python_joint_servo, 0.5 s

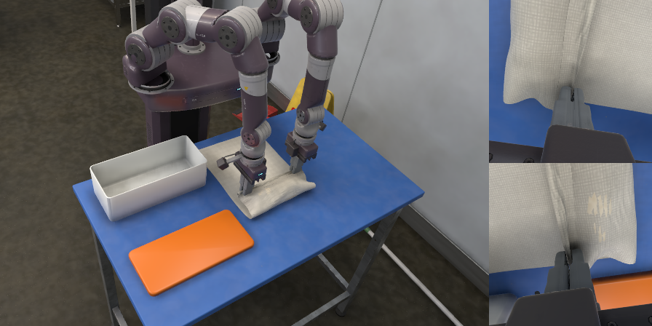R joints -26 44 22 103 1 12 -67, 376 -32 53, -2 0 -100, 100 4 -2, 6. L joints -5 37 32 107 3 5 -86, 368 160 51, -1 0 -100, -100 -4 1, 2. Torso joints 825. Base. Camera 1087 -595 1016, -58 44 -69, 52 85 11
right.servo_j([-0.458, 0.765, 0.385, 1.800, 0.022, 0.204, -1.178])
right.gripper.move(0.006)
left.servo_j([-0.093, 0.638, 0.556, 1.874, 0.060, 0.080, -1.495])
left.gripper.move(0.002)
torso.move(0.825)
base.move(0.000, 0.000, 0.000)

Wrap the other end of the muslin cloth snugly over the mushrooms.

right.servo_j([-0.459, 0.758, 0.386, 1.807, 0.022, 0.204, -1.177])
right.gripper.move(0.018)
left.servo_j([-0.093, 0.629, 0.557, 1.880, 0.063, 0.083, -1.499])
left.gripper.move(0.018)
